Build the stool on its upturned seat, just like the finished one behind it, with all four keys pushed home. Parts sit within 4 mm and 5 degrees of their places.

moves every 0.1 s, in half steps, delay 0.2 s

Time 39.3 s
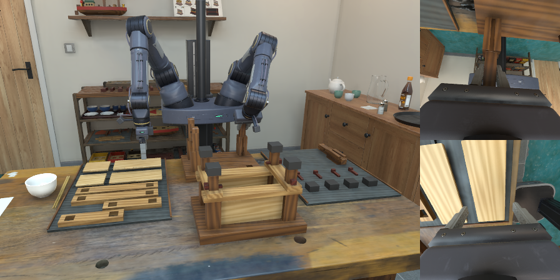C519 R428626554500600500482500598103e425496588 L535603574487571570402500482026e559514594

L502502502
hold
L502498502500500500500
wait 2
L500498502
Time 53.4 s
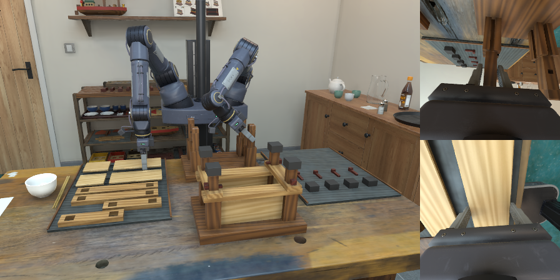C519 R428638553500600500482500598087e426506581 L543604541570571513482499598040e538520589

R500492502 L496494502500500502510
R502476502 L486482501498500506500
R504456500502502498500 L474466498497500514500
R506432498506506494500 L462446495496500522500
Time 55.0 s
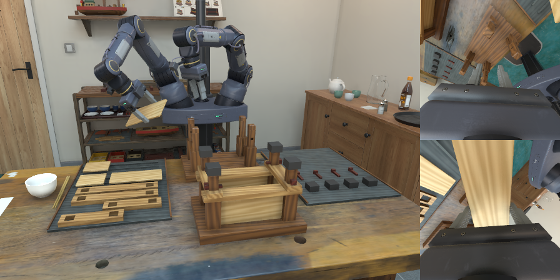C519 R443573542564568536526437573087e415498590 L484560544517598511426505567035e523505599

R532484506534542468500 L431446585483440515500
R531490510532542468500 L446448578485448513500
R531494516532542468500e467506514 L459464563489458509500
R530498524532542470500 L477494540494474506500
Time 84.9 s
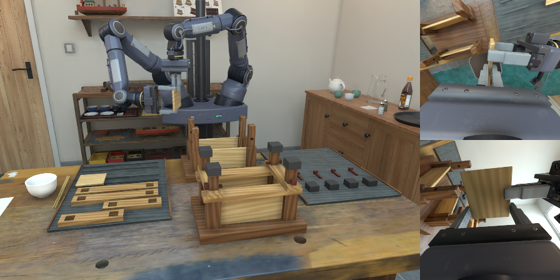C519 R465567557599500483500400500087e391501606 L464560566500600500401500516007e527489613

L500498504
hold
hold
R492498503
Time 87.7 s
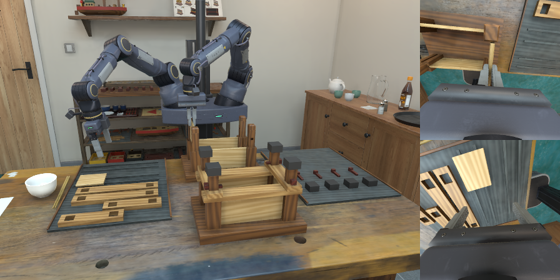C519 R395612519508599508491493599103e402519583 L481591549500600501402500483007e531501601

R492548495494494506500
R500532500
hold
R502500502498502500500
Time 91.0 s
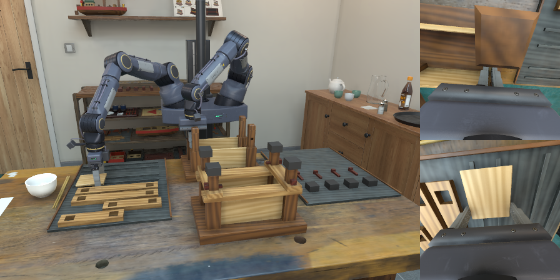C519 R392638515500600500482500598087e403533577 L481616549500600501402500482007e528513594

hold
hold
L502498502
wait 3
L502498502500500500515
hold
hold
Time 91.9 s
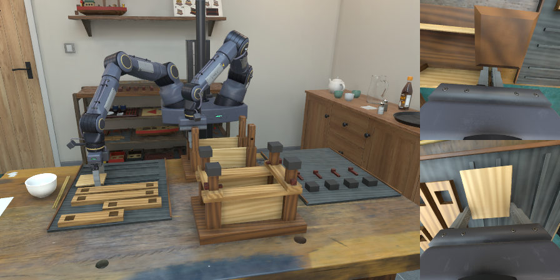C519 R392638515500600500482500598087e403532577 L481616549500600501402500483007e528512594

hold
L502498502500500500514
R502484502 L500486502
R502468504 L500470502
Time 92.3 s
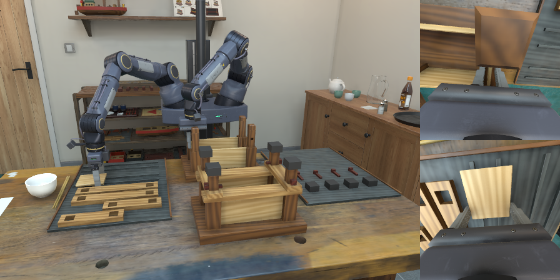C519 R392638515500600500482500598087e403532577 L482616549500600501402500483029e528512594

R508442507502506496500 L502442504
R515422511507512490500 L502418504
R527402516515522481500 L502392502
R538396523522534470500 L502382502
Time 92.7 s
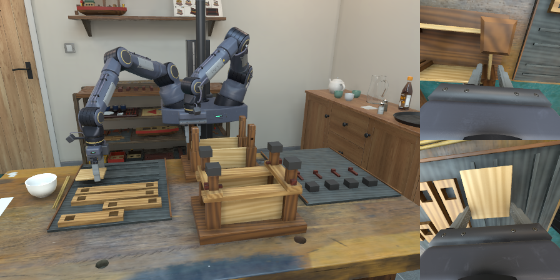C519 R393627516503600502487498599087e403525580 L481604549500600501402500483035e529506597

R546388524527540464500 L497374508500504500500
R548386526529542462500 L493376514498508500500
R550388526529544460500 L489378517498514500500
R550386526529544460500 L484376521498518500500e506472527
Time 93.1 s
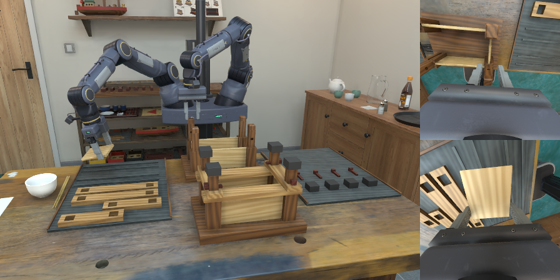C519 R402604521529594516511480597087e401520583 L481579550500600500401500485035e532496605

R550398526529542462500 L478386532498522500500e500476524
R552414528529540462500 L467398544498528500500
R558432532529540460500 L452420555500530500500
R560448533529538460500 L443452560502526500500
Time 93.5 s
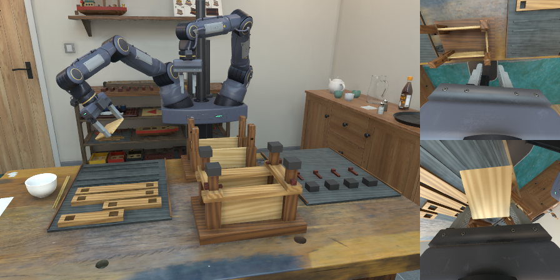C519 R413582526560577520531454583087e398516587 L475553556500600498400500503035e532489612

R564464535531538460500e469486534 L454484549502518500500
R565476537531538460500 L476510530502508498500
R569484541533538458500 L491516513
R571488545533536460500 L500508506
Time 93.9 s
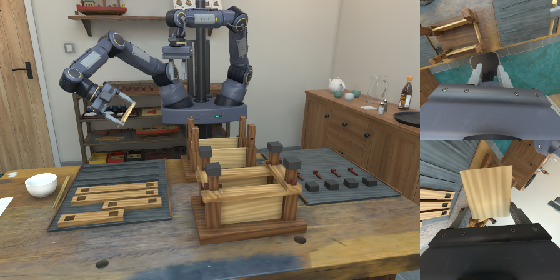C519 R426574533585551514534427559087e392511595 L465549566500600500401500517035e528488615

R576492552535534463500
R582494558535532463500 L502498502500502502500
R587496565537530463500
R589496569539528467500 L502500502500500500500
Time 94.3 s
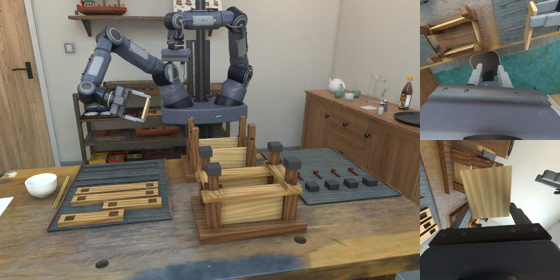C519 R440572542597525501524409533087e389508601 L465550566500600500401500517035e527488614

R586492563534524472500
R575484548526518478500
R556478526515508487500
R541476511506502494500 L502498502
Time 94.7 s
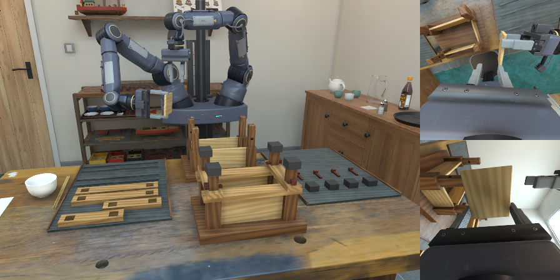C519 R458571555599504485504400505087e387505606 L465550566500600500401500517035e527488614

R524482504
R510490503
hold
hold
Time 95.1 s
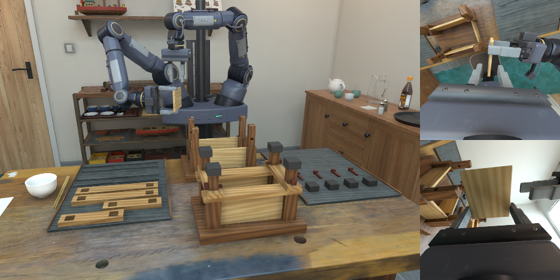C519 R466567557599500483500400500087e389502607 L465550566500600500401500517035e527488614

L502510504
L502522506
L502532504
L502536504
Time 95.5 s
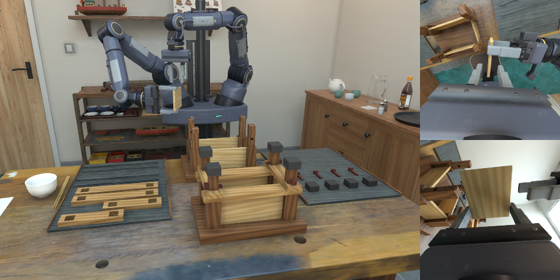C519 R466567557599500483500400500087e389502607 L465552567500600500401500517035e527488614

L502534504
L502524502
L504512502
hold
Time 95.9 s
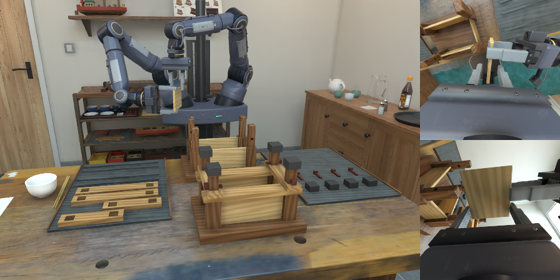C519 R466567557599500483500400500087e389502607 L465559567500600500401500517035e528489613

hold
L502498502500500502465
hold
L502498504500500500500
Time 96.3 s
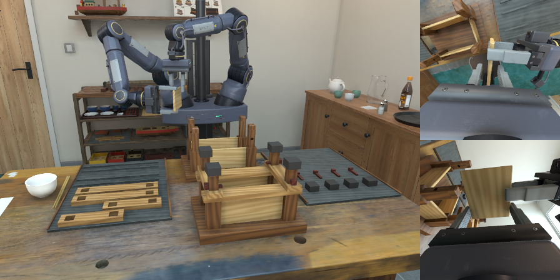C519 R466567557599500483500400500087e389502607 L465560567499600500401500517035e528489613

L500498504
hold
hold
hold
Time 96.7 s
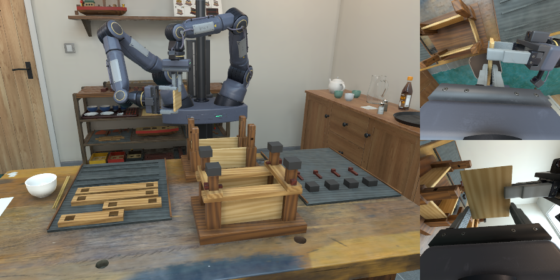C519 R465567557599500483500400500087e389502607 L465560567500600500401500517007e528489613

hold
R504498502500500500523
hold
hold
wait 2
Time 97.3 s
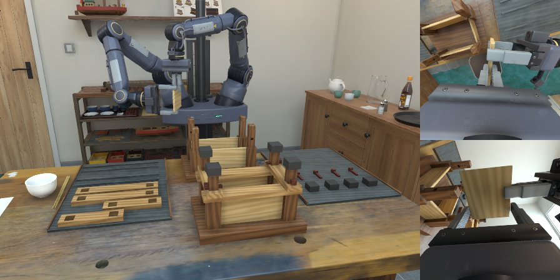C519 R466567557599500483500400500108e389502607 L465560567500600500401500517007e528489613

hold
R492500503
R475500506
R459504509494494506460 L510492501500498500500
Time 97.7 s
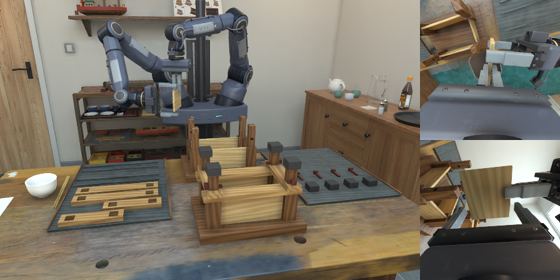C519 R465567557599500483500400500110e389502607 L465560567500600500401500517007e528489613

R449514510485484515460 L524482500
R462524505476472524460 L546468497500494500500
R484534499470464532500e508510479 L571450495500490500500
R500538494465460533460 L591440493500488500500
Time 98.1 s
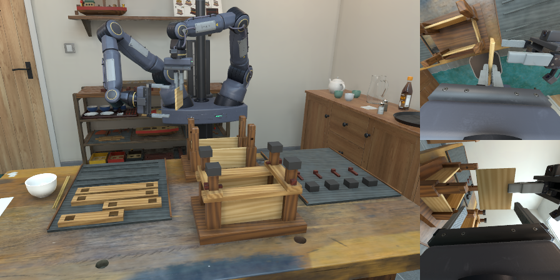C519 R455570558599509494510401511103e389502608 L470556566500600500401500515007e532487614

R502540494465460535460 L607438494500486500500
R500540494465460535474 L617450493500484500500
R501538492465460535500 L623470491500484500500
R499538490465460535500 L625494489500482498500
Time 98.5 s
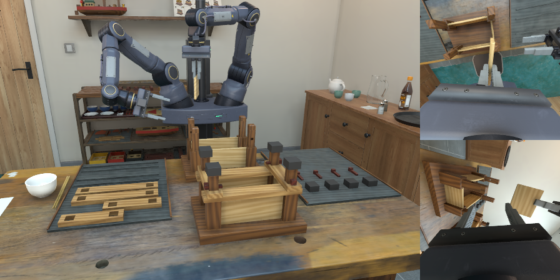C519 R455578557593533515525411537062e391503603 L489545564499600500400499506007e542482620

R499540488465460536500 L627518489500482498500
R497540488465460534500 L619542491500484500500
R495538486463460535500 L611564490500486500500
R495536486465460536500 L595570493500488498500e540510501
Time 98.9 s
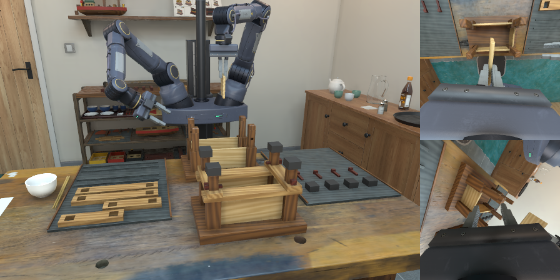C519 R454588553571564530529435571048e401502596 L519548561499600500400499491007e558479629

R495536484465460536500 L581566494500488498500
R493536483465460536500 L554552496498492500500
R493536483463460535500 L532544500
R493534481465460535500 L514540503500498500500
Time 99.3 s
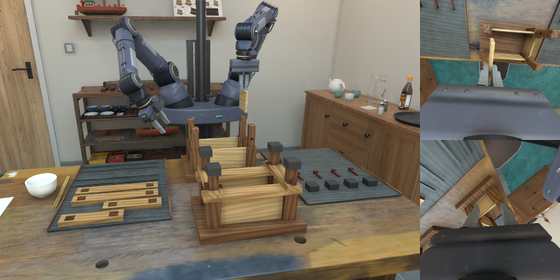C519 R453596550545585528520460590048e407499594 L535561560500600500401500483007e564481629

R494532479465460535500e541488493 L504540502
R494536479467462534500 L502542500
R493546481470466530500 L500548502
R497548488478476520500 L500560502
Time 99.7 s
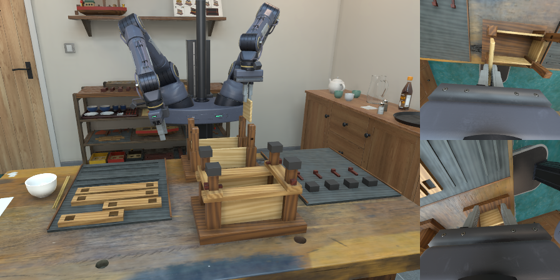C519 R452604545514598512497488599048e416496592 L538570559500600500402500482007e566482627

R498544494487488511500 L500576502
R498530498 L498572502
R500514502500498502500 L500550502
L500528502
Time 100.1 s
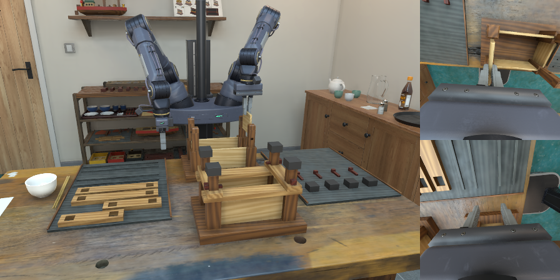C519 R451614542500600500483500599048e424497589 L538585559500600500402500482007e566485622

L500516502
L500508502
hold
hold
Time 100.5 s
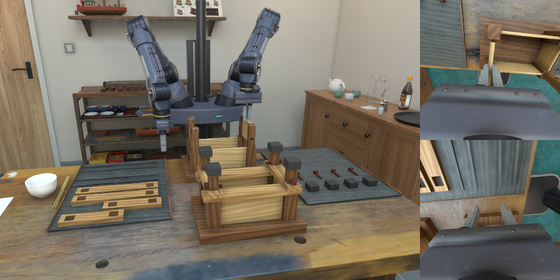C519 R451614542500600500482500598048e425497588 L538591559500600500402500482007e565488618

hold
hold
hold
R498498502
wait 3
L500508502
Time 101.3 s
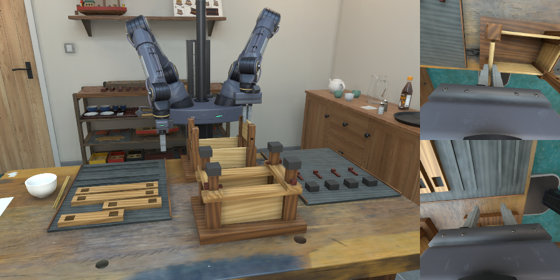C519 R451614542500600500482500598048e425497588 L538591559500600500402500482007e565488618

L502516502
R500500502 L502518502
L500514502
L500508502
L500502502
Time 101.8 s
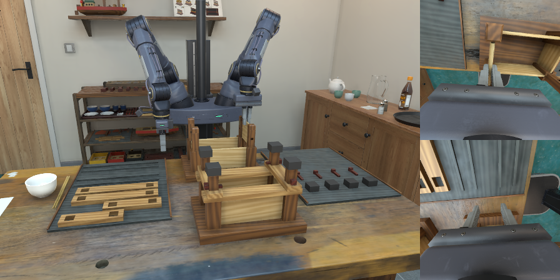C519 R451615542500600500482500598048e425497588 L538594559500600500402500482007e565489617

hold
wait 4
L498500502
hold
L500498502
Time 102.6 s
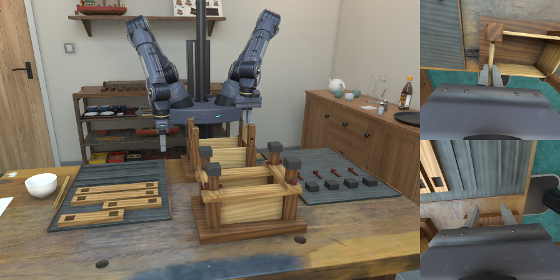C519 R451615542500600500482500598048e425497588 L538596559500600500402500482007e565490616

hold
hold
L500512502
L500528502
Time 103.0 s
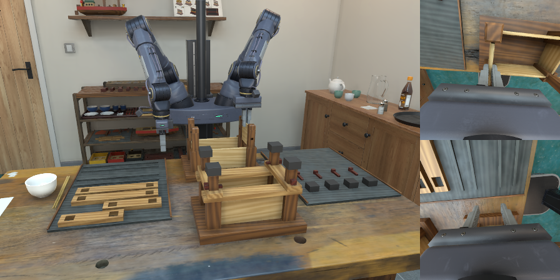C519 R451615542500600500482500598048e425497588 L538596559500600500402500482007e565490616

L500544502
L500550502498500500500
L500552502
L500552502
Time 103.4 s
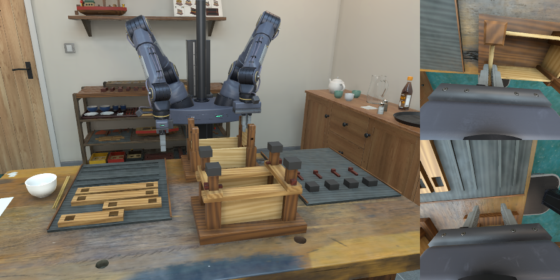C519 R451615542500600500482500598048e425497588 L538604559500600500402500482007e564493612

L502544502
L502532502
L500524502
L500514502
